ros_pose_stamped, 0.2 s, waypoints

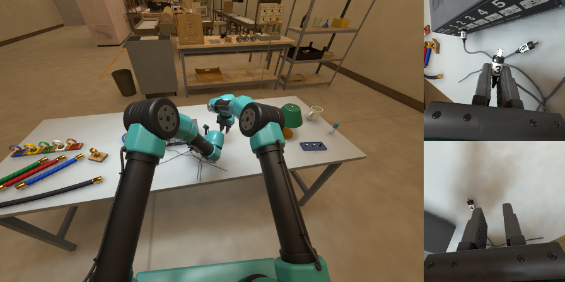R 802 -153 882, 0 1 -100, -57 -82 0, 26. L 690 53 868, 46 65 -61, -7 -65 -75, 12. Camera 52 -7 1506, 72 -6 -69, -9 -100 0
right_pose: {position: {x: 0.8020, y: -0.1531, z: 0.8816}, orientation: {x: -0.954, y: 0.301, z: 0.004, w: 0.003}}
right_gripper: {position: 0.0264}
left_pose: {position: {x: 0.6901, y: 0.0528, z: 0.8678}, orientation: {x: -0.887, y: 0.131, z: -0.198, w: 0.396}}
left_gripper: {position: 0.0124}

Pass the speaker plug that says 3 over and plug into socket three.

right_pose: {position: {x: 0.8029, y: -0.1532, z: 0.8816}, orientation: {x: -0.954, y: 0.301, z: 0.003, w: 0.003}}
left_pose: {position: {x: 0.6990, y: 0.0952, z: 0.8566}, orientation: {x: -0.910, y: 0.069, z: -0.166, w: 0.373}}
left_gripper: {position: 0.0005}
